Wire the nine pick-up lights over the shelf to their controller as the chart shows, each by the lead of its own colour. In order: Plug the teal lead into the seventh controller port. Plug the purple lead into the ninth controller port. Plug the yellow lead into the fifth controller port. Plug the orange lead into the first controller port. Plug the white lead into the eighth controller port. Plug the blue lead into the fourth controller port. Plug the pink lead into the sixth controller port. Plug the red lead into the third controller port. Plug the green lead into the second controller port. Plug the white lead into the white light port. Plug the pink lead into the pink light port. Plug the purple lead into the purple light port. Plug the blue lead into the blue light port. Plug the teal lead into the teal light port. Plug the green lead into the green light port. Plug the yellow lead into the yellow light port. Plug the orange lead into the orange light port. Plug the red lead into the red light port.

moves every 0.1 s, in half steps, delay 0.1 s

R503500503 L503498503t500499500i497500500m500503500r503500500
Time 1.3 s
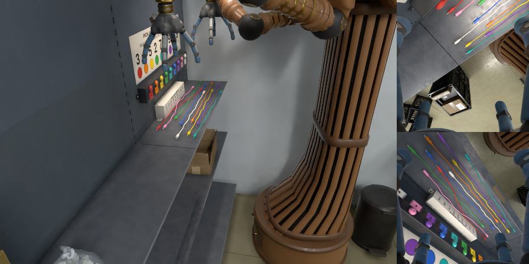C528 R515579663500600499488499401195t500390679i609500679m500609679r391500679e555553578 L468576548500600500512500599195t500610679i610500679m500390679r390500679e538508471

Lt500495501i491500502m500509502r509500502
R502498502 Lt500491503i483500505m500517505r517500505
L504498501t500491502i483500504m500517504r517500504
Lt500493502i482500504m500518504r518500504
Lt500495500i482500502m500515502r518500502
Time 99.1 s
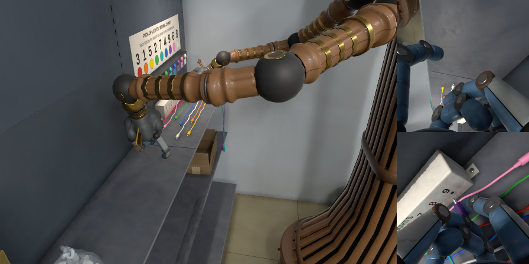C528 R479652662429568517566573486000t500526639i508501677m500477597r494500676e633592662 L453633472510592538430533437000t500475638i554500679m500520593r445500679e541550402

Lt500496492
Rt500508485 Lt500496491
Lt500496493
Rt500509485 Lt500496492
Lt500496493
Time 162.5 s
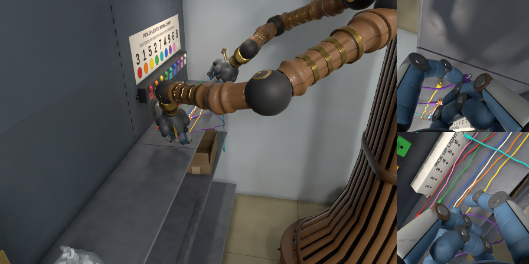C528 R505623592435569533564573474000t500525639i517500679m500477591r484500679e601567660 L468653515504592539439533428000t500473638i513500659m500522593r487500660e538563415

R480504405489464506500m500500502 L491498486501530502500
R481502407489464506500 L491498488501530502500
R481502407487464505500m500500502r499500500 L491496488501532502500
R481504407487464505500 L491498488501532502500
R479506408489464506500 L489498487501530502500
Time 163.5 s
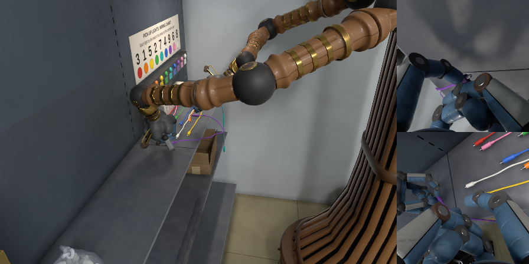C528 R491629541425563481564577502000t500525639i517500679m500477592r483500679e589569649 L462653508523591535409533474000t500473638i513500659m500522592r487500660e533562428

R473550420503486509500m500500502 L495498491500524500500
R472554423505488509500 L497498492498518501500
R473552427507490508500 L499496498499510503500
R478548434507492508500m500500502e478536427
R483538447505494509500e484532440 L504498499500502500500
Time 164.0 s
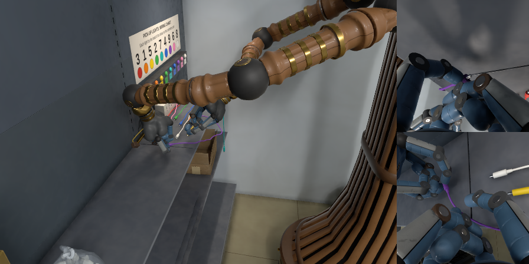C528 R481645517423559475557581515000t500525639i517500679m500477592r483500679e578579626 L460653506528591531406532490000t500473638i513500659m500522593r487500660e530562435

R487528460503496508500e487520454 L504498501
R492516477501498504500e491510469
R497506492e497504486
Rm500500502
Rm500500502
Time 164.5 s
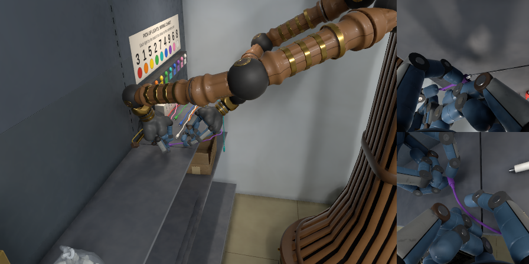C528 R478649511422557475554582518000t500525639i517500679m500477592r483500679e576582620 L461653505529591530406533491000t500473638i513500659m500522592r487500660e530562436

Rm500500502
hold
Rt500509483m500500511
R493494498502504493500t500509484
R483490494505508483500t500508485
R473486491508512476500m500501511
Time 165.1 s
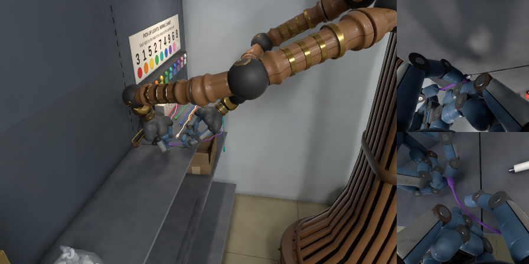C528 R478649511423559476556581517000t500527637i517500679m500477593r483500679e575580619 L461653505529591530406533491000t500473638i513500659m500522592r487500660e530562436

R469484486509512471500
R469486484507512472500
R470492488506512476500m500501511
R474506493503508486500m500501511
R482516496m500501511
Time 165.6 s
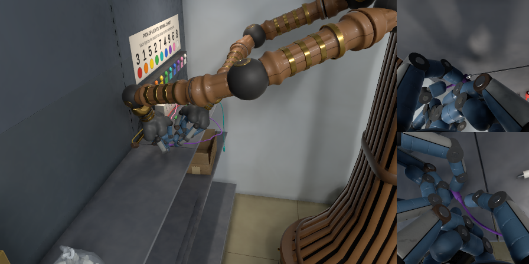C528 R469647507437577488575564514000t500527637i517500679m500476593r483500679e563568604 L460653505529591530406533491000t500473638i513500659m500522593r487500660e530562436

R492512501
hold
hold
hold
hold
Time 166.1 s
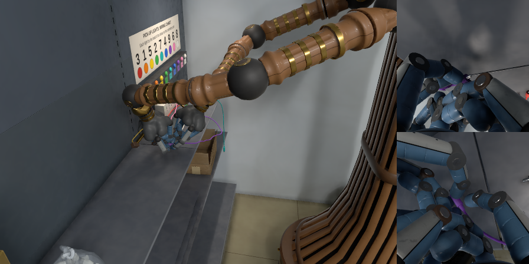C528 R466650507439578489577563513000t500527637i517500679m500477593r483500679e563568601 L461653505529591530406533491000t500473638i513500659m501522592r487500660e530562436

hold
Rt500507485i491500498r510500497
hold
Ri490500497r511500496
Ri489500495r512499494
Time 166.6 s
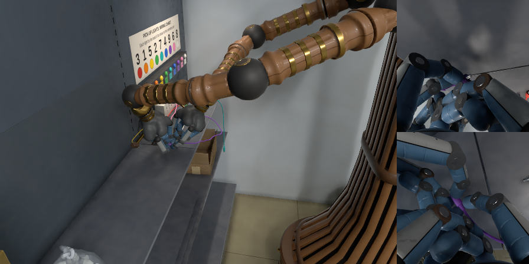C528 R466650507438578489577563513000t500527637i511500678m500477593r488501678e563568601 L461653505529591531406533491000t500473638i513500659m501522592r486500660e530562436

R503498501502500499500i487500493r514498492
Ri486500492r515498491
Ri485499491
Rr515497491
hold
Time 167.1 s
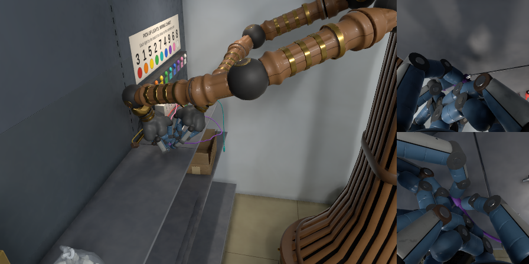C528 R466650507439578489577562514000t500527637i510500678m500477593r489500678e562568600 L460653505529591531406533491000t500473638i513500659m501522592r486500660e530562436

hold
Lt500496494i504500503r496500503
Li502500500r498500500
Lr498500500
Lt500496494i504500503r496500503
